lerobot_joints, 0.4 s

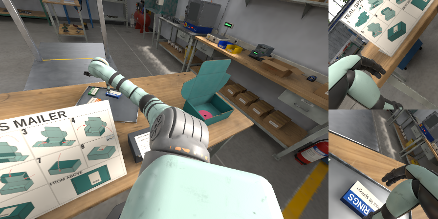R joints 32 53 10 75 50 -121 112, 488 -629 863, 0 -1 -100, 3 -100 1, 72, tips 13 -3 105, 18 82 105, 3 82 105. L joints 16 82 -18 123 113 -46 -21, 415 254 886, 11 -18 -98, -49 85 -21, 62, tips 12 -2 104, 17 -76 105, 4 -77 106. Torso joints 210. Base. Head -76 42. Camera 99 -81 1336, 7 -72 -69, -96 -24 16
{"right_j1.pos": 32.0, "right_j2.pos": 52.5, "right_j3.pos": 9.6, "right_j4.pos": 74.5, "right_j5.pos": 50.5, "right_j6.pos": -121.3, "right_j7.pos": 111.9, "right_grip.pos": 90, "right_thumb_x.pos": 12.8, "right_thumb_y.pos": -3.0, "right_thumb_z.pos": 104.6, "right_index_x.pos": 17.7, "right_index_y.pos": 81.8, "right_index_z.pos": 105.4, "right_middle_x.pos": 3.5, "right_middle_y.pos": 82.3, "right_middle_z.pos": 105.2, "left_j1.pos": 15.9, "left_j2.pos": 82.3, "left_j3.pos": -17.8, "left_j4.pos": 122.7, "left_j5.pos": 113.1, "left_j6.pos": -45.8, "left_j7.pos": -21.0, "left_grip.pos": 76, "left_thumb_x.pos": 12.5, "left_thumb_y.pos": -2.3, "left_thumb_z.pos": 104.5, "left_index_x.pos": 17.3, "left_index_y.pos": -75.9, "left_index_z.pos": 105.2, "left_middle_x.pos": 3.8, "left_middle_y.pos": -77.0, "left_middle_z.pos": 105.5, "t1.pos": 209.8, "forward.pos": 0.0, "left.pos": 0.0, "turn_left.pos": 0.0, "pan.pos": -75.9, "tilt.pos": 42.0}

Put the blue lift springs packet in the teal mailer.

{"right_j1.pos": 29.4, "right_j2.pos": 51.8, "right_j3.pos": 7.3, "right_j4.pos": 72.9, "right_j5.pos": 47.4, "right_j6.pos": -113.4, "right_j7.pos": 109.5, "right_grip.pos": 71, "right_thumb_x.pos": 12.9, "right_thumb_y.pos": 4.7, "right_thumb_z.pos": 104.6, "right_index_x.pos": 17.7, "right_index_y.pos": 72.9, "right_index_z.pos": 105.4, "right_middle_x.pos": 3.5, "right_middle_y.pos": 73.7, "right_middle_z.pos": 105.1, "left_j1.pos": 15.9, "left_j2.pos": 82.3, "left_j3.pos": -17.8, "left_j4.pos": 122.7, "left_j5.pos": 113.1, "left_j6.pos": -45.8, "left_j7.pos": -21.0, "left_grip.pos": 76, "left_thumb_x.pos": 12.3, "left_thumb_y.pos": -2.1, "left_thumb_z.pos": 104.4, "left_index_x.pos": 17.4, "left_index_y.pos": -75.4, "left_index_z.pos": 105.3, "left_middle_x.pos": 3.8, "left_middle_y.pos": -77.0, "left_middle_z.pos": 105.6, "t1.pos": 209.7, "forward.pos": 0.0, "left.pos": 0.0, "turn_left.pos": 0.0, "pan.pos": -75.9, "tilt.pos": 42.0}
